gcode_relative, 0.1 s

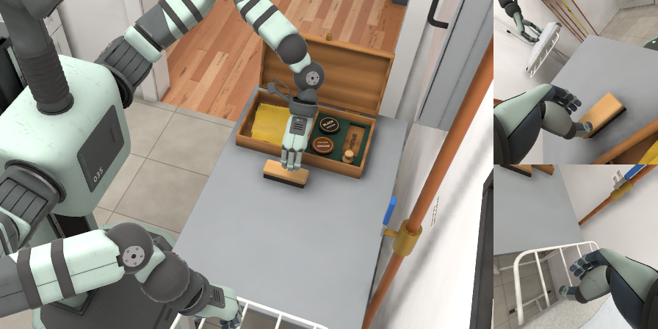R 459 -233 174, -18 -10 -98, 86 47 -21, 30, tips 13 18 105, 17 61 106, 3 61 105, -11 61 102. L 469 227 79, 1 1 -100, -8 100 1, 33, tips 13 -17 105, 17 -62 105, 3 -62 105, -10 -63 102. Base. Camera 632 -554 1049, -20 59 -78, 94 34 1

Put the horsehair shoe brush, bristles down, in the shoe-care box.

T1 G91 G1 X0.0 Y0.0 Z0.0 A0.0 B0.0 C0.0 S30.8
T2 G91 G1 X-1.9 Y-1.1 Z-0.1 A0.0 B0.0 C-1.1 S33.2
